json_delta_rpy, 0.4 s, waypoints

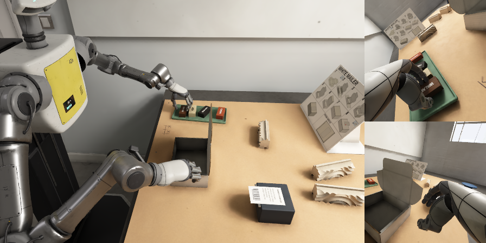R 554 -206 172, 14 50 -85, 94 19 27, 43, tips 14 22 134, 25 80 136, 7 80 135, -11 81 131. L 487 429 46, 2 0 -100, -100 9 -2, 45, tips 14 -21 134, 25 -82 136, 7 -82 134, -11 -81 131. Base. Camera 617 -813 805, -8 82 -56, 100 9 -2

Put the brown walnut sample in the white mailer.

{"right": {"position": {"x": 0.4, "y": 0.6, "z": -0.1}, "rotation": {"roll": -0.1, "pitch": 0.0, "yaw": 0.0}, "thumb": {"thumb_x": -0.1, "thumb_y": -0.2, "thumb_z": 0.0}, "index": {"index_x": 0.0, "index_y": 0.2, "index_z": 0.0}, "middle": {"middle_x": 0.0, "middle_y": -0.1, "middle_z": 0.6}, "ring": {"ring_x": 0.0, "ring_y": -0.7, "ring_z": 0.0}}, "left": {"position": {"x": -7.7, "y": 0.6, "z": -11.1}, "rotation": {"roll": -0.2, "pitch": 1.1, "yaw": 0.1}, "grip": 0.30, "thumb": {"thumb_x": -0.3, "thumb_y": -0.1, "thumb_z": 0.0}, "index": {"index_x": 0.0, "index_y": 2.6, "index_z": 0.1}, "middle": {"middle_x": 0.0, "middle_y": 2.2, "middle_z": 2.6}}, "base": {"forward": 0.1, "left": 0.0, "turn_left": 0.0}}
